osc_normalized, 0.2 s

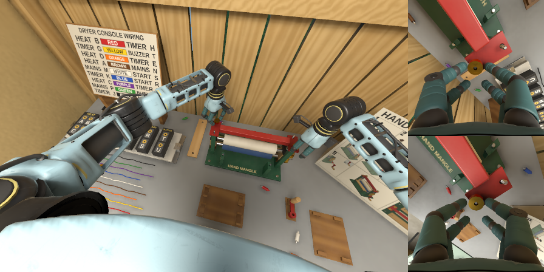R 487 -281 1019, -1 0 -100, 81 -59 0, 30, tips 18 -23 131, 19 23 132, -19 19 130, -19 -20 131. L 561 80 1019, 0 0 -100, -81 59 0, 28, tips 18 22 131, 19 -23 131, -19 -18 130, -19 18 130. Base. Camera 121 16 1549, 53 13 -84, 24 -97 0

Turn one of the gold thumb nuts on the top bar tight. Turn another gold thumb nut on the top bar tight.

[0.051, -0.009, -0.004, 0.005, -0.012, 0.683, 0.58, 0.000, 0.027, 0.000, 0.000, -0.031, 0.001, 0.000, -0.021, 0.003, 0.000, 0.026, 0.002, -0.048, 0.010, -0.001, -0.001, -0.001, 0.688, 0.59, 0.000, -0.023, -0.001, 0.000, 0.027, 0.000, 0.000, 0.026, -0.001, 0.000, -0.020, -0.001, 0.000, 0.000, 0.000]
